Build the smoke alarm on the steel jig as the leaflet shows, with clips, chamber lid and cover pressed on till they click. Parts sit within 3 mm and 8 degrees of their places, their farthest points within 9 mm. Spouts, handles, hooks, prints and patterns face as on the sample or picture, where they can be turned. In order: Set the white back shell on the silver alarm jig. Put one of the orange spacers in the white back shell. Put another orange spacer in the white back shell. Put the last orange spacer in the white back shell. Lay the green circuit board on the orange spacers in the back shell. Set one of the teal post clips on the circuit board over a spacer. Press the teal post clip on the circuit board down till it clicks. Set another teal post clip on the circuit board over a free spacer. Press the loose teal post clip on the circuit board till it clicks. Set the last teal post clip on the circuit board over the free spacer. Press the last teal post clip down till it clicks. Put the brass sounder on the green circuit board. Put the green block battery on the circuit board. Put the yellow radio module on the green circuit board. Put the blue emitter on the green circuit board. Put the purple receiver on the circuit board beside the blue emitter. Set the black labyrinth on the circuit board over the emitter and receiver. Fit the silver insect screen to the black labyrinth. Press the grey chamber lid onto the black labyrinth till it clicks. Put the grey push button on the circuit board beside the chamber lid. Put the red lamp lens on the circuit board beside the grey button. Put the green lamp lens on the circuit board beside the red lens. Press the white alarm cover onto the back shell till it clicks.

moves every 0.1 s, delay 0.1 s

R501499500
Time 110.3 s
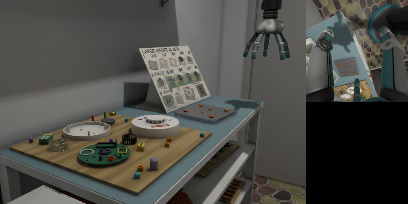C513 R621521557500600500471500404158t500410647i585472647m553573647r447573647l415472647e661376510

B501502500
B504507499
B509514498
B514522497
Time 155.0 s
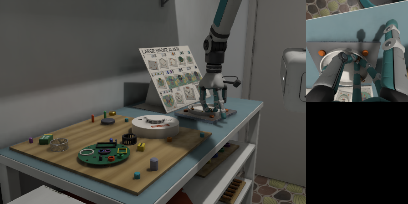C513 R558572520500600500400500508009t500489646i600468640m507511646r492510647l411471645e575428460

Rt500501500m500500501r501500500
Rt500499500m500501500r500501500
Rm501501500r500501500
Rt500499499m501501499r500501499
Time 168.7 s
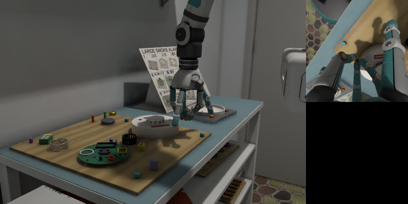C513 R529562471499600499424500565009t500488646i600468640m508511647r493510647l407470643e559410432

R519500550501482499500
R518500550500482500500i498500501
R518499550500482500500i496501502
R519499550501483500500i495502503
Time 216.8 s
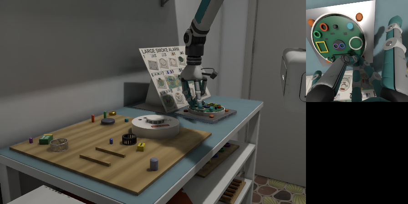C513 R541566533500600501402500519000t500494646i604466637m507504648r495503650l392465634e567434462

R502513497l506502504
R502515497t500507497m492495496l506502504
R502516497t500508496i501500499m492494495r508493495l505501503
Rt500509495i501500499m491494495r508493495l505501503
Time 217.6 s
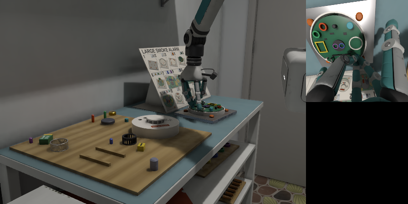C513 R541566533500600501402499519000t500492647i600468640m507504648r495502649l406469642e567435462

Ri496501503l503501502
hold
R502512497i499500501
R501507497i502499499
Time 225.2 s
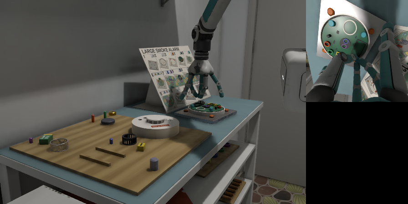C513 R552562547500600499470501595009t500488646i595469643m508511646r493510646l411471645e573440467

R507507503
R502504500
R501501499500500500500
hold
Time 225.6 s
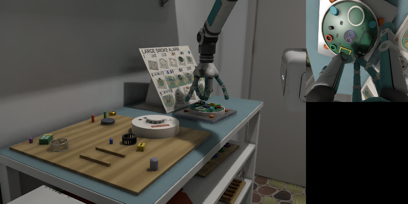C513 R556565550500600500472500596009t500488646i595469643m508511646r493510646l411471645e575443469

hold
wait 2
R499498498
hold
hold
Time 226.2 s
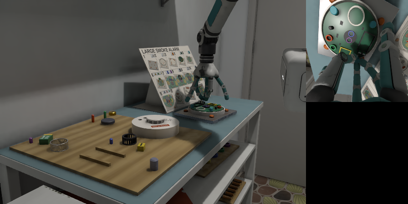C513 R556565550500600500472500596009t500488646i595469643m508511646r493510646l411471645e575443469

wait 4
R501500498
R501501498
R501503498
R501505499
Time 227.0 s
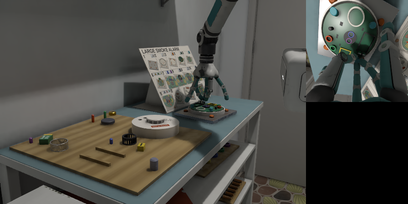C513 R556566550500600500472500596009t500488646i595469643m508511646r493510646l411471645e575443469

R501505499
R500504499
R500502498
hold
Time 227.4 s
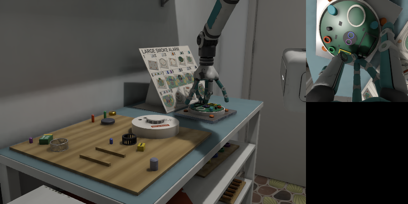C513 R556568550500600500472500596009t500488646i595469643m508511646r493510646l411471645e575445470

hold
hold
Rt500504498i502499499m498497498r502497498
Rt500499500i501500500m500499500r500499500
Rm500501500r500501500
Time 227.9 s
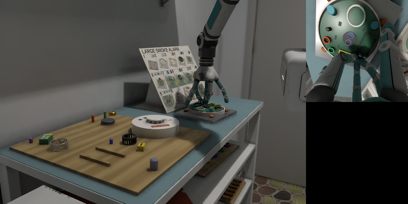C513 R556568549500600500472500596010t500488647i595469643m508511647r492510646l411471645e575445470

Rm501501500r500501500
Rt500500499r500501500
Rt500499500i502499499m501501500r499501500l498500499
Rt500495500i504498497m503504500r497503500l496499498
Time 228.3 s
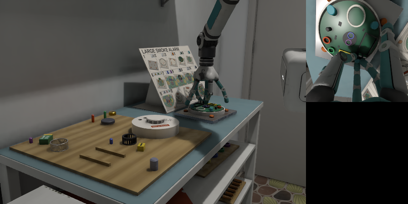C513 R556568549500600500472500596013t500486646i594470644m509512647r492512647l411471645e575445470

Rm502503500
Ri508497494r498502500l491497495
Ri511497492l486495492
R501497499
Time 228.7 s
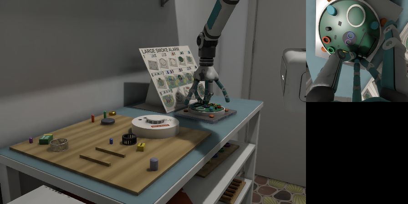C513 R556568549500600500472500596020t500482647i599467640m511515647r489514647l405469642e575445470

R501495499
R501495499i505499496l495499496
Ri505498496r500501500l495499496
R500496499i505498496l494498495
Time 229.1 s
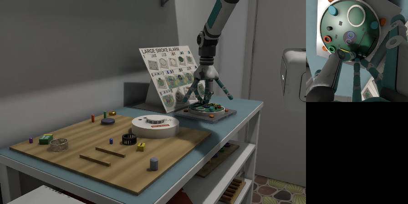C513 R556567549500600500472500596021t500482647i608465634m511515647r489514647l393465635e575444470

R500491500
R500489499t500504500i502499498m498497500r502497500l497499497
Rt500505500m497496500r503496500
Rt500505500m497496500r503496500
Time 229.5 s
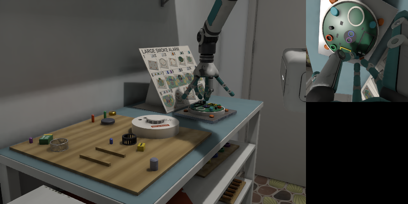C513 R556564549500600500472500596019t500483647i612463630m510514647r490514647l389464631e575442469

Rt500505500m497495500r503495500
Rt500505500m497495500r503495500
R501498499t500505500m497495500r503495500
Rt500505500m496495500r504495500
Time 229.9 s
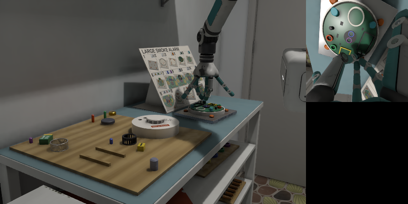C513 R556565549500600500472500596007t500490647i613463629m507509647r493509647l389464631e575442469

Rt500505500m495494502r505494502
R500501499t500503498m496496499r504496499
R500503499t500507496i498501502m494493494r507493495l500499500
R500505499t500510494i494502505m491490492r509490493l504501503
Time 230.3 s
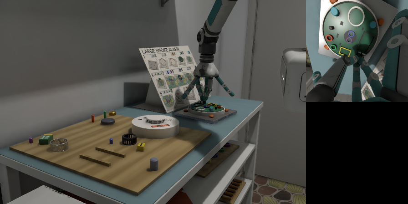C513 R556565550500600500472500596000t500494647i613463629m506505650r494505650l389464631e575442469

R501506498t500504498i493503506m494496497r506495497l507502506
R501507498t500504498i494502505m493495497r507494497l505502504
R501510498t500506497i494502505m492493495r508493495l505502504
R501513497t500505498i494502504m493494496r507494496l501501501
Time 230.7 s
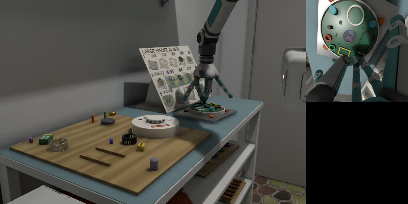C513 R556566550500600500472500596000t500495646i606466635m506505649r494505650l395466636e575443469

R501514497i496501503
R501516497
Ri498501501
R501517498i499500501l499499499
hold
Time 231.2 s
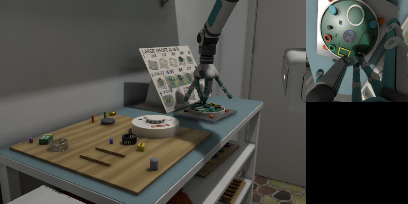C513 R556566550500600501472499596000t500496646i600467639m506505650r494505650l395466637e575444470

Ri499500500
Ri501500499
hold
R501514497i500500499
R501509497
R501504498
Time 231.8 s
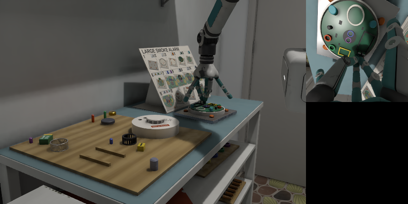C513 R556566550500600501472499596000t500496646i601467639m506505650r494505650l396466637e575444470

R501498497
R495491493500501500500t500502498i501500500m494496496r506496496l497499498
R484485487500502501500t500493500i505499497m500504498r499505499l496499497
R472483479501504501500t500481501i508497495m508515499r492514498
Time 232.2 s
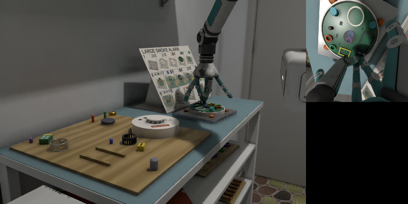C513 R556565549500600500472500596000t500495646i600468639m506505650r494505650l396466637e575442469

R463488472501506501500t500479501i510497493m510517499r490517499l495499496
R458493470501507501500i508497493m509514498r490516499l495499496
R456497470500508502500i506498495r494509498l496499496
R456498470500508502500l496499496
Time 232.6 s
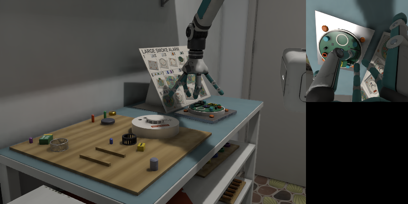C513 R540560539499600501480499598032t500475647i610464632m514519648r486519648l391465633e568434462

R455498471501508502500i504499496
R454499474501507502500i502499498
R452499476500507502500
R451499480500508502500i502499498
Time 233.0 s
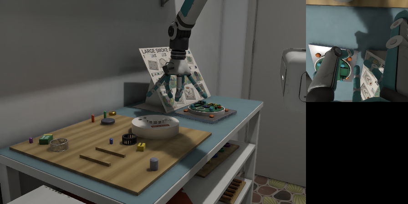C513 R521559527496600503492497600039t500473647i612464630m516522646r483522646l391465632e559431456

R450499484501508503500i501500499
R449499489501507503500l496498496
R448499494500507502500
R448500499500508502500
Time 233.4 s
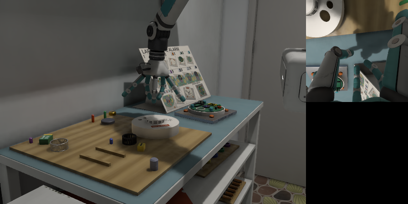C513 R499559520494600504504496600039t500473647i613463629m516522646r483522646l390465632e550434452

R448500504501508503500
R449502507501507503500
R451505509500507502500
R458510508500506502500
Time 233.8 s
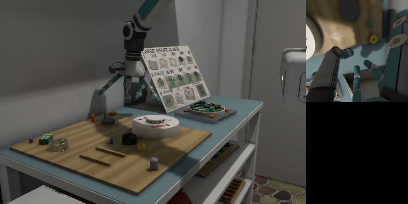C513 R476560521492600505515496599039t500473647i613464629m516522646r483522646l388463630e540446452

R467515506501505502500
R475515506501505502500i507504496
R484515505501505501500i517508491
R491511504i527509484
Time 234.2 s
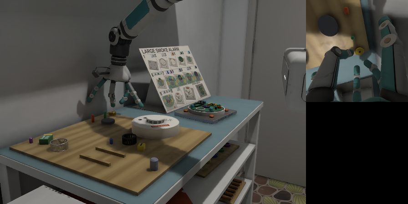C513 R463565523489599505520497598039t500473647i588455642m516522646r483522646l388463630e534462453

Ri533511481
R495502503i537511478
Ri540511475
Ri542511472
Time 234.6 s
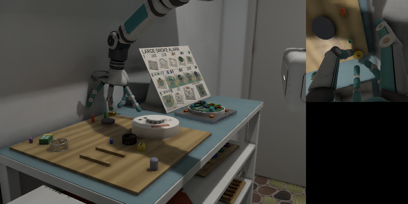C513 R461568523488599505519498598039t500473647i584455644m516522646r483522646l388463630e533464454

Ri544511469
Ri545511466
Ri545512465
Ri547510460
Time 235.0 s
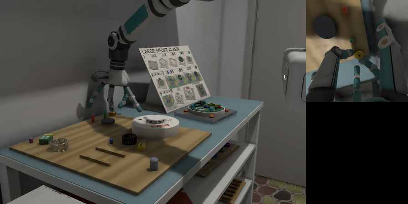C513 R462568523489599505518498598039t500473647i587457644m516522646r483522646l388463630e533464454

Ri549510457
Ri550509454
Ri550509452
R490497506501509500500i551509449
R487498507502510500500i551509448
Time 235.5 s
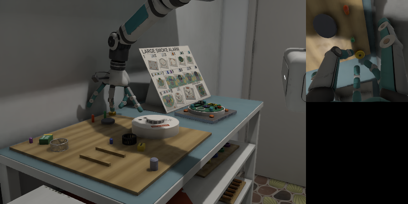C513 R463569523489599504517497598039t500473647i590457642m516522646r483522646l388463630e533464454

R485500508502512500500i551510448
R483502509502513500500
R484506509502512500500i554513447
R485510506502511499500i555517450
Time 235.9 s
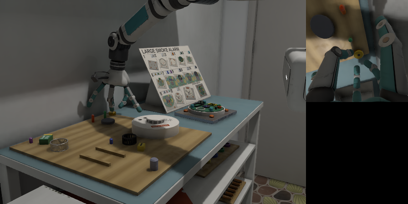C513 R462569524489599505521497598039t500473647i585450642m516522646r483522646l388463630e533467454

R486511506i556517448
R486512506
R486511506t500505499i540517478m498498500r502498500l499500499
R486509507t500506499i532516485m497497500r503497500
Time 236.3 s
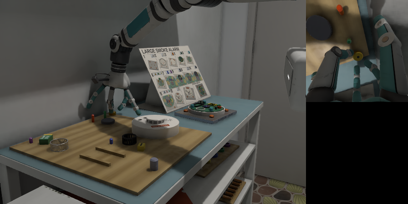C513 R461571524485599504522499598039t500473647i584449641m516522646r483522646l388463630e533469455

Ri531515486m497497500
Rt500504500i535513485m497496500r502497500
Rt500504500m497496500r502497500
Rt500504500i540512484m497496500r502497500
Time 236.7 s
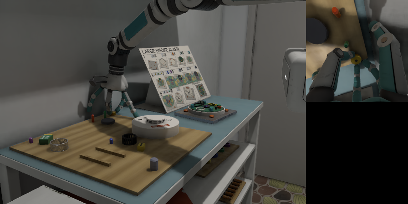C513 R459573524485599505521498598030t500479646i573452645m514519646r486520646l389464631e532471454

Rt500504500m497496500r503496500
Rt500499500m497496500r499500500
Rm497496500r499500500
Rm497496500
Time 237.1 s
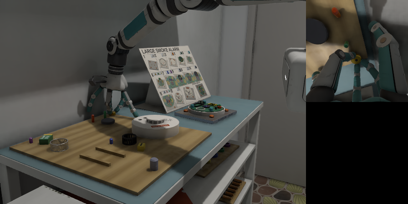C513 R459573524486599505522498598023t500482647i573451645m510515647r487518647l389464631e532471454

Rm498497500
Rt500504498i538512485m498497498r503496498l499500499
Rt500506498i535514488m498496497r504495498l501500501
Rt500506498i532514490m498496497l502501502
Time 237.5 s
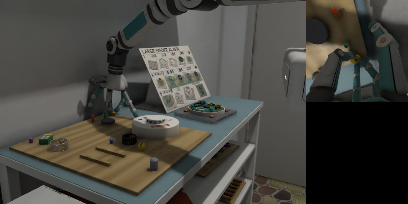C513 R459573524487599506522497598020t500481646i573451645m508512647r487517646l389464631e532471454

R495500506i531515491l503501502
R496496506i531515491
R500487506i531515492m498497498l502500501
R509476505t500503499i531515492r502497498l505501503
